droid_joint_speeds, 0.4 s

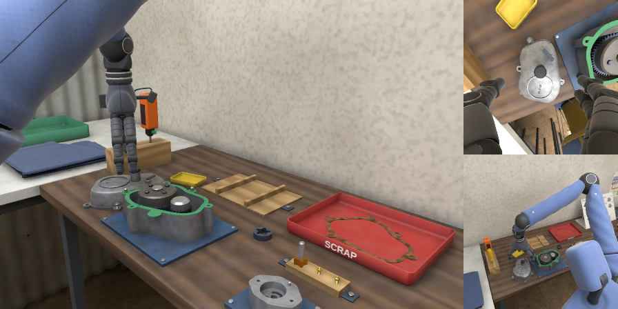R joints 135 18 -115 119 -62 32 -42, 599 13 936, 0 -1 -100, -62 -78 1, 138, tips 0 -81 176, 15 80 178, -15 80 178. Torso joints 457. Camera 17 -756 1238, 76 57 -31, 60 -80 0

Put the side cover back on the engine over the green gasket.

[-0.12, -0.03, -0.07, 0.06, 0.08, -0.18, 0.08, 0.14, 0.000, 0.013, 0.003, 0.000, -0.009, 0.003, 0.000, -0.007, 0.002, -0.003]
